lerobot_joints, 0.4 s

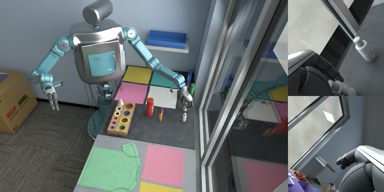R joints 14 50 2 122 26 -40 29, 558 -350 383, 74 7 -67, 66 6 74, 96, tips 15 -12 123, 21 106 124, 4 106 125. L joints 26 30 10 66 16 -57 12, 529 540 61, 0 0 -100, -87 -50 0, 20, tips 15 -27 124, 22 -61 126, 4 -64 125. Torso joints 357. Base. Camera 1444 -196 1193, -68 28 -68, 36 93 2
{"right_j1.pos": 14.2, "right_j2.pos": 49.6, "right_j3.pos": 2.3, "right_j4.pos": 121.9, "right_j5.pos": 25.7, "right_j6.pos": -40.1, "right_j7.pos": 28.6, "right_grip.pos": 100, "right_thumb_x.pos": 15.1, "right_thumb_y.pos": -12.1, "right_thumb_z.pos": 123.1, "right_index_x.pos": 21.2, "right_index_y.pos": 105.7, "right_index_z.pos": 124.2, "right_middle_x.pos": 4.1, "right_middle_y.pos": 106.3, "right_middle_z.pos": 125.3, "left_j1.pos": 26.3, "left_j2.pos": 29.8, "left_j3.pos": 9.9, "left_j4.pos": 65.5, "left_j5.pos": 16.1, "left_j6.pos": -57.2, "left_j7.pos": 11.9, "left_grip.pos": 21, "left_thumb_x.pos": 14.8, "left_thumb_y.pos": -27.0, "left_thumb_z.pos": 124.4, "left_index_x.pos": 21.8, "left_index_y.pos": -61.1, "left_index_z.pos": 125.7, "left_middle_x.pos": 4.4, "left_middle_y.pos": -63.8, "left_middle_z.pos": 124.7, "t1.pos": 357.3, "forward.pos": 0.0, "left.pos": 0.0, "turn_left.pos": 0.0}

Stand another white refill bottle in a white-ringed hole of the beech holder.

{"right_j1.pos": 14.2, "right_j2.pos": 49.6, "right_j3.pos": 2.3, "right_j4.pos": 121.9, "right_j5.pos": 25.7, "right_j6.pos": -40.1, "right_j7.pos": 28.6, "right_grip.pos": 100, "right_thumb_x.pos": 15.0, "right_thumb_y.pos": -12.0, "right_thumb_z.pos": 123.1, "right_index_x.pos": 21.2, "right_index_y.pos": 105.6, "right_index_z.pos": 124.3, "right_middle_x.pos": 4.0, "right_middle_y.pos": 106.3, "right_middle_z.pos": 125.3, "left_j1.pos": 26.2, "left_j2.pos": 30.9, "left_j3.pos": 10.4, "left_j4.pos": 70.3, "left_j5.pos": 16.6, "left_j6.pos": -62.0, "left_j7.pos": 12.6, "left_grip.pos": 6, "left_thumb_x.pos": 16.8, "left_thumb_y.pos": -40.0, "left_thumb_z.pos": 121.4, "left_index_x.pos": 20.8, "left_index_y.pos": -51.1, "left_index_z.pos": 122.7, "left_middle_x.pos": 4.7, "left_middle_y.pos": -60.1, "left_middle_z.pos": 123.1, "t1.pos": 357.4, "forward.pos": -0.1, "left.pos": 0.0, "turn_left.pos": 0.0}
